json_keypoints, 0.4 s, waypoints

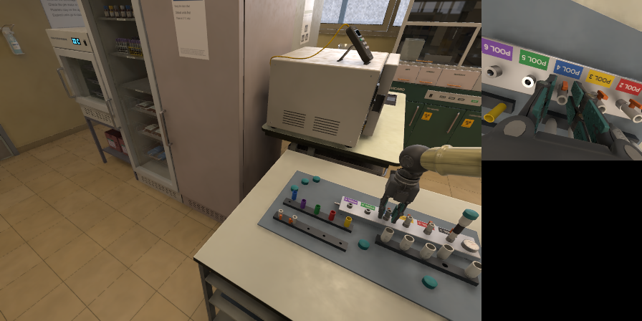R 763 -442 65, -1 1 -100, -39 -92 0, 29. Base. Camera 139 10 672, 82 11 -56, 13 -99 0
{"arm": {"points": [764.5, -442.5, 184.6, 772.8, -419.0, 64.6, 753.5, -464.5, 64.5]}, "base": [0.0, 0.0, 0.000]}

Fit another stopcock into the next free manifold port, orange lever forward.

{"arm": {"points": [760.7, -437.3, 254.7, 771.7, -415.5, 134.6, 752.0, -460.8, 134.8]}}
